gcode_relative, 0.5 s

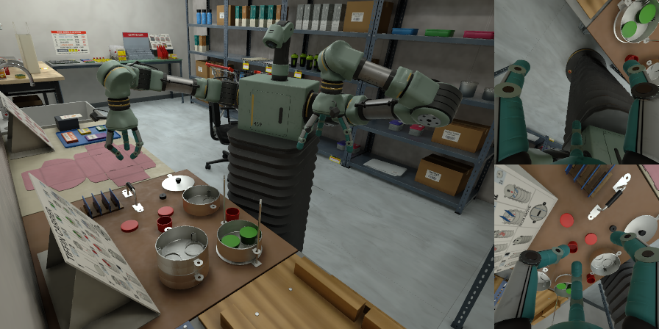R 538 -290 1110, 0 0 -100, -98 19 0, 53, tips 0 -21 146, 55 32 147, -16 10 147. L 268 258 1186, 0 0 -100, 81 -58 0, 142, tips 0 82 147, 71 -41 147, -71 -41 147. Base. Camera 1110 443 1499, -80 -42 -43, -48 88 4

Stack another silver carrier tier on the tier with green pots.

T1 G91 G1 X-0.2 Y-0.3 Z0.0 A0.0 B0.0 C0.0 S52.7
T2 G91 G1 X-0.2 Y-0.3 Z0.1
M100 (base) 13.7 18.5 -7.0
